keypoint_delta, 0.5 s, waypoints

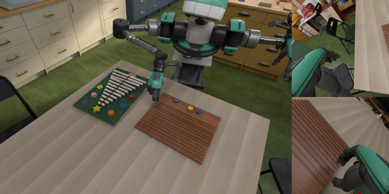R 75 672 693, 0 100 1, -28 1 -96, 38, tips 15 20 124, 24 73 125, 6 73 125, -10 41 66, -22 39 60. L 602 442 625, 0 100 0, 8 0 100, 96, tips 15 12 123, 21 -106 124, 4 -106 125, -13 -107 122, -28 -104 102. Base. Camera 760, 1 70 71, 100 -2 0

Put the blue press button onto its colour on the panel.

R686511463496501506507501494t500499500i500501500m500500500r500500500l500500500 L500500500 B500500500
